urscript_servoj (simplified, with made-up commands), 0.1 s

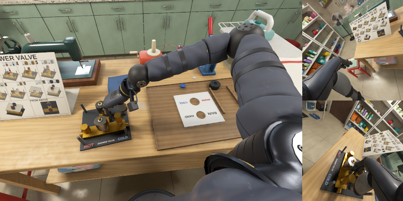R joints 94 46 -111 116 77 -36 13, 467 -79 109, 0 0 -100, 47 88 0, 22, tips 14 27 124, 24 62 125, 5 65 125, -10 43 56, -22 42 51. L joints -38 62 86 133 86 -104 23, 291 466 314, 0 0 -100, -98 -18 0, 96, tips 15 12 123, 21 -106 124, 4 -106 125, -13 -107 122, -28 -104 102. Torso joints 646. Base. Head -30 50. Camera 117 -38 593, 56 -32 -77, -50 -87 0
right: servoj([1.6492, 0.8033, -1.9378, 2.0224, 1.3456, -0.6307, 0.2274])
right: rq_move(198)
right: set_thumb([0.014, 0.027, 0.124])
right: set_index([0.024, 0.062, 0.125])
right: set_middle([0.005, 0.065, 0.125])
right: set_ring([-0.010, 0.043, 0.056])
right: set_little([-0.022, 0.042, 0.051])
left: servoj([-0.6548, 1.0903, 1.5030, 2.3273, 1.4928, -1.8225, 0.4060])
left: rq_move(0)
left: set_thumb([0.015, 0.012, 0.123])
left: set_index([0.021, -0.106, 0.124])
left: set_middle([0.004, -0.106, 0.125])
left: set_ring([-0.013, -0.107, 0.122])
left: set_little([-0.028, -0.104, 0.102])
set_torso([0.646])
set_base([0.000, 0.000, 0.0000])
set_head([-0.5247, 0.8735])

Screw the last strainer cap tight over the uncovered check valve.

right: servoj([1.6134, 0.7951, -1.9470, 2.0092, 1.2969, -0.6099, 0.2331])
right: rq_move(237)
right: set_thumb([0.015, 0.047, 0.118])
right: set_index([0.022, 0.053, 0.122])
right: set_middle([0.005, 0.055, 0.121])
set_base([0.000, 0.000, 0.0005])
